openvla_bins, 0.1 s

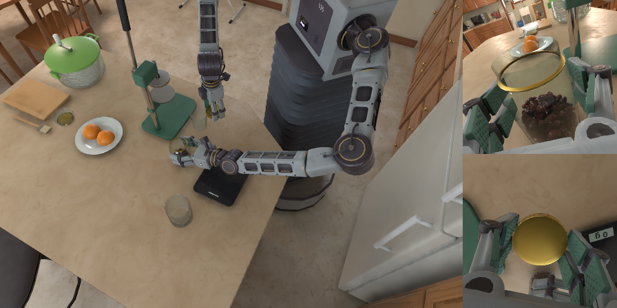R -67 -174 1178, 1 53 85, 47 74 -47, 65. L -199 -16 1161, -89 -19 41, 40 -77 49, 78. Camera 1056, 0 -54 -84

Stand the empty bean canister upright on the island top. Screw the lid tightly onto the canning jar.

121 133 120 128 128 128 122 136 123 132 128 128 128 145
